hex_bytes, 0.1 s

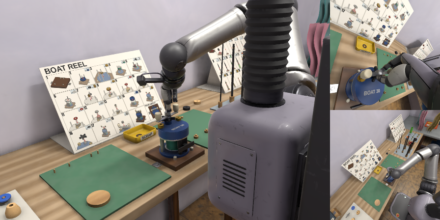R -6 295 781, 0 100 0, -9 0 100, 4, tips 12 27 104, 13 49 106, 5 38 53, -8 36 47. Base. Camera 429, -2 35 94, 100 5 0

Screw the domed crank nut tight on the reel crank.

800800800800800800FFF7EC7BD8177F484881B800800800800800800800800800
